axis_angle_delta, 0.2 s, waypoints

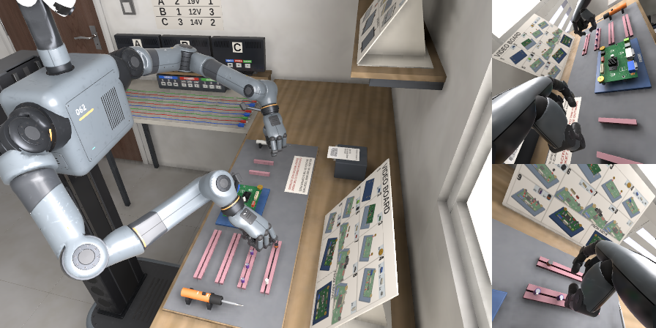R 572 -79 873, 0 1 -100, 96 -28 -1, 8, tips 17 29 108, 25 63 109, 6 44 75, -13 40 67. L 537 312 914, 0 -1 -100, -55 83 0, 16, tips 17 -23 108, 26 -69 109, 6 -44 75, -13 -40 66. Base. Camera 752 -691 1653, -24 75 -61, 96 26 -6

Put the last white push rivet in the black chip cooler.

right position: 2.3 -4.7 0.0; rotation: -0.29 -0.18 -0.94 0.2; gripper: 0.7; thumb: 0.1 0.1 0.0; index: 0.0 0.0 0.0; middle: 0.0 0.0 0.0; ring: 0.0 0.0 0.0
left position: 0.0 0.0 0.0; gripper: 1.6; thumb: 0.0 -0.1 0.0; index: 0.0 0.0 0.0; middle: 0.0 0.0 -0.1; ring: 0.0 0.0 0.0
base: 0.0 0.0 0.0
